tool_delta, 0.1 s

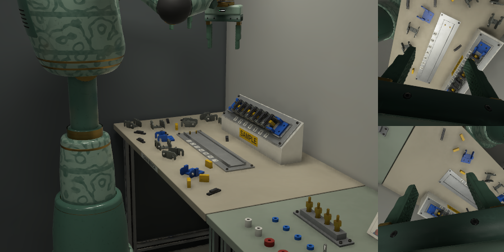R 107 241 1739, 0 100 1, -96 0 27, 76. L -36 248 2341, -1 100 1, 84 0 54, 76. Base. Camera 727, 0 28 96, 100 0 0

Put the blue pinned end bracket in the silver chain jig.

R501499522500500500500 L500500522500500500500 B500500500
